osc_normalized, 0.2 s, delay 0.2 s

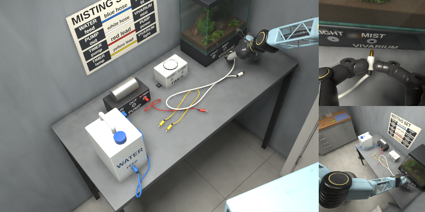R 978 -286 49, 68 13 -72, 28 -95 10, 7, tips 0 -18 159, 30 124 157, 0 12 160, -30 126 155. Camera -18 392 1106, 61 -17 -78, -36 -93 -8

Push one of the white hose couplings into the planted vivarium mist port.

[0.042, 0.013, -0.004, 0.001, 0.001, 0.005, 1.00, 0.000, 0.000, 0.000, 0.000, 0.000, 0.000, 0.000, 0.000, 0.000, 0.000, 0.000, 0.000]
